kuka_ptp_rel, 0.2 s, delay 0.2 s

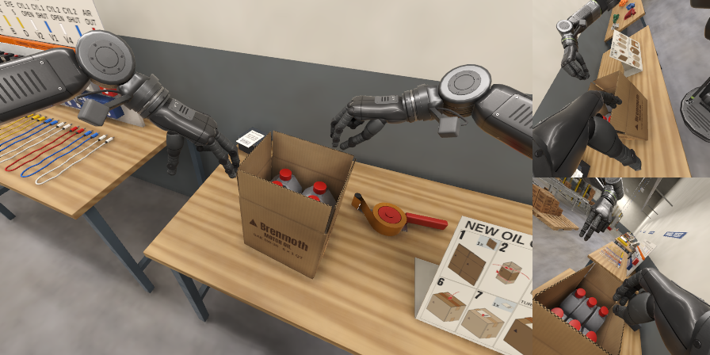R joints 87 55 -80 87 132 -52 -51, 526 -168 1162, 14 39 -91, 31 86 41, 4, tips 15 38 125, 24 56 126, 6 56 125, -10 40 66, -22 39 60. L joints 104 47 -93 98 125 -67 -43, 430 123 1165, 0 0 -100, 0 100 0, 96, tips 15 12 123, 24 -106 124, 6 -107 126, -10 -40 66, -21 -39 59. Torso joints 386. Base. Head 0 43. Camera 75 0 1483, 72 0 -69, 0 -100 0

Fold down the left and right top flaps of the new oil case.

R: PTP_REL {A1 0.01, A2 0.08, A3 0.00, A4 0.13, A5 -0.01, A6 0.03, A7 0.04}
R: GRIP(4.0)
L: PTP_REL {A1 0.04, A2 0.05, A3 0.00, A4 0.12, A5 -0.02, A6 0.03, A7 0.07}
SET_base({forward 14.8, left 39.0, turn_left -6.31})
